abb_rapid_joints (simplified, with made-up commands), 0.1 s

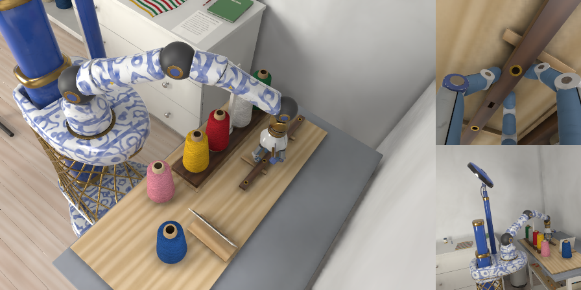R joints -34 57 -1 59 1 63 -151, 571 331 836, 0 0 -100, -100 -5 0, 34, tips 0 -19 147, 24 15 147, -24 15 147. Torso joints 488. Base. Camera 797 -308 1794, -33 47 -82, 75 66 8
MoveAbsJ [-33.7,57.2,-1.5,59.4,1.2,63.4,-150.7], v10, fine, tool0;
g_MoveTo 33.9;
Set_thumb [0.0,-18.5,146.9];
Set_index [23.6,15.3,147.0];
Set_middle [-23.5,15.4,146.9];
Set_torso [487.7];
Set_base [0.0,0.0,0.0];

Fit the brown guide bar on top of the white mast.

MoveAbsJ [-33.6,55.8,-1.3,58.9,1.0,65.2,-150.7], v60, fine, tool0;
g_MoveTo 19.0;
Set_thumb [0.0,4.4,133.9];
Set_index [16.2,-1.6,141.5];
Set_middle [-16.6,-2.0,141.4];
Set_base [0.1,-0.1,0.0];
